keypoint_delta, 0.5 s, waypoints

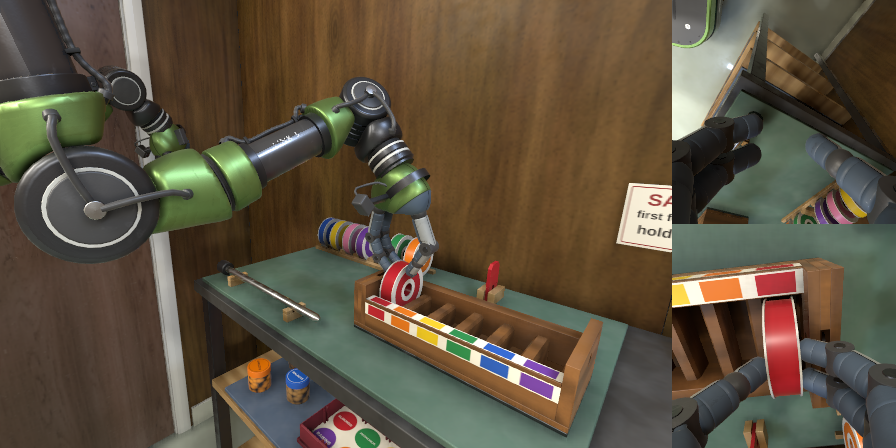R 102 181 486, 9 99 11, -69 -2 72, 19, tips 0 -18 145, 12 18 147, -12 18 147. L -328 112 744, 27 96 1, 27 -9 96, 30, tips 0 24 146, 12 -23 147, -12 -23 147. Base. Camera 1155, 0 24 97, 100 -1 0

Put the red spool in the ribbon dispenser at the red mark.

R501508499489499510509499489t500504499i500496499m500496499 L500500500501500505499501496t500500500i500499499m500499499 B500500500
